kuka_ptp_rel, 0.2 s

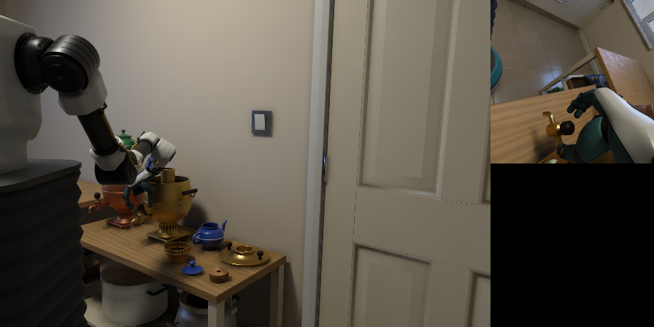R joints 35 2 69 37 -97 -91, 544 -155 165, 16 -4 -99, -6 100 -5, 53, tips 15 13 125, 24 81 126, 6 80 126, -10 41 59, -22 41 54. Torso joints 437. Base. Camera -791 -583 525, 99 3 -15, 3 -100 2

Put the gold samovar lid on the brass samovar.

PTP_REL {A1 -1.76, A2 1.14, A3 5.53, A4 1.23, A5 -1.76, A6 4.43}
GRIP(84.1)
SET_thumb({thumb_x 0.0, thumb_y -4.4, thumb_z 0.2})
SET_index({index_x 0.1, index_y 4.7, index_z 0.0})
SET_middle({middle_x 0.0, middle_y 6.7, middle_z 0.0})
SET_ring({ring_x 0.1, ring_y 0.3, ring_z 1.8})
SET_little({little_x 0.9, little_y -0.7, little_z 2.7})
